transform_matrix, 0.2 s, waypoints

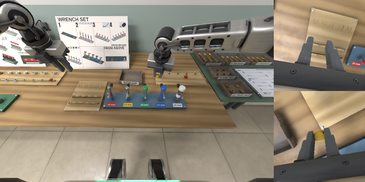R 524 -112 77, 25 -7 -97, -29 -96 0, 20. L 473 312 156, 21 -1 -98, -1 -100 0, 25. Base. Head 0 50. Camera 117 0 425, 64 0 -77, 0 -100 0
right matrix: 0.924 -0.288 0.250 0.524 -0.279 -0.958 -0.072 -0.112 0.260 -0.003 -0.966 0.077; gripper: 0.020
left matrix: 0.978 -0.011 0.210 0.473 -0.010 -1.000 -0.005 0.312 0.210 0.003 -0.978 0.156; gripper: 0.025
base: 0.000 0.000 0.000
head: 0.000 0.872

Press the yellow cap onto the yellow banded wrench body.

right matrix: 0.925 -0.288 0.247 0.490 -0.279 -0.958 -0.072 -0.068 0.258 -0.002 -0.966 0.106; gripper: 0.000
